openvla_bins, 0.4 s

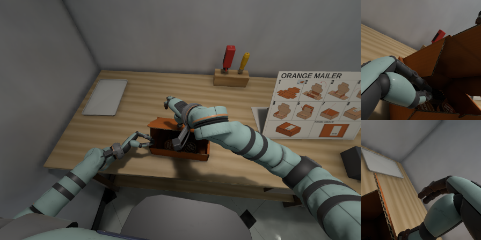R -24 -14 503, -17 31 94, -50 -85 19, 62, tips 13 2 104, 18 76 105, 3 76 105. L -114 88 607, 98 17 8, -10 82 -57, 0, tips 12 -34 104, 18 -42 105, 3 -41 105. Base. Head 9 50. Camera 639, -1 -57 -82

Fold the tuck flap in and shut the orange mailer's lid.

128 132 128 128 129 129 201 128 128 128 128 128 128 128 128 128 130 133 134 128 127 126 0 128 128 128 128 128 128 128 128 128 128 128 128 128 128
